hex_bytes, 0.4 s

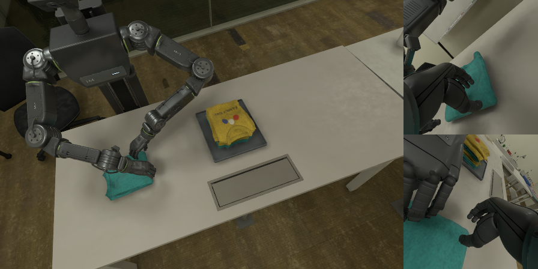R -339 929 425, -6 100 -2, 98 6 17, 37, tips 13 15 104, 18 64 105, 4 65 105, -11 64 102, -23 66 92. L -382 929 533, -13 99 -9, 82 16 55, 37, tips 13 -15 104, 18 -64 105, 3 -64 105, -10 -65 102, -23 -67 91. Base. Camera 997, -8 83 55, 100 10 0

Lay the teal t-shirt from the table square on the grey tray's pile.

7EF80E8A48008008008A780080080080080080080080080080080080080080080080183789A8008008008AF800800800800800800800800800800800800800800800800800800
